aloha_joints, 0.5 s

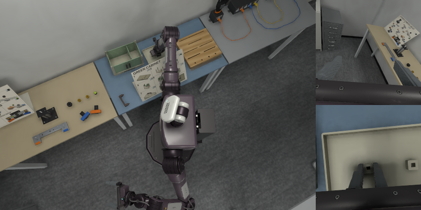R joints 2 113 -83 97 0 -2 -24, 157 -691 827, 15 -31 -94, -90 -43 0, 19. L joints -26 45 68 143 -74 -10 -67, 427 371 1179, 90 -13 -42, 2 -95 33, 110. Torso joints 761. Base. Camera 173 215 2406, -2 -27 -96, -100 1 2
[-0.458, 0.791, 1.192, 2.495, -1.294, -0.175, -1.165, 1.00, 0.028, 1.969, -1.445, 1.690, -0.002, -0.037, -0.422, 0.18, 0.761, 0.000, 0.000, 0.000]

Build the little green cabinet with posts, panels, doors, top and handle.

[-0.459, 0.789, 1.193, 2.493, -1.294, -0.174, -1.168, 1.00, 0.040, 2.143, -1.442, 1.801, -0.011, 0.024, -0.403, 0.00, 0.762, 0.000, 0.000, 0.000]
